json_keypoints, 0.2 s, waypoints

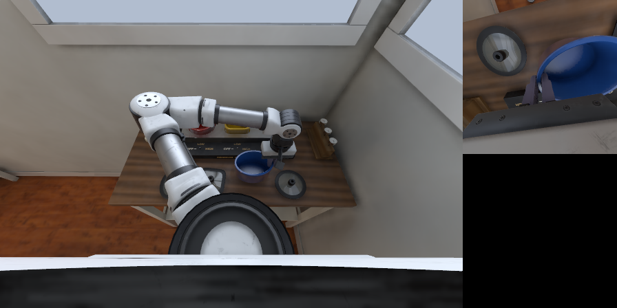R 551 -162 905, 0 0 -100, -3 100 0, 9. Base. Head 0 57. Camera 240 0 1454, 54 0 -84, 0 -100 0
{"arm": {"points": [551.1, -161.3, 1025.0, 551.5, -176.2, 905.1, 550.6, -147.3, 905.0]}, "base": [0.0, 0.0, 0.000], "head": [0.001, 0.996]}

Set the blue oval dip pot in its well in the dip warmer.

{"arm": {"points": [569.4, -171.8, 1069.4, 569.8, -181.3, 949.4, 569.2, -161.0, 949.5]}}
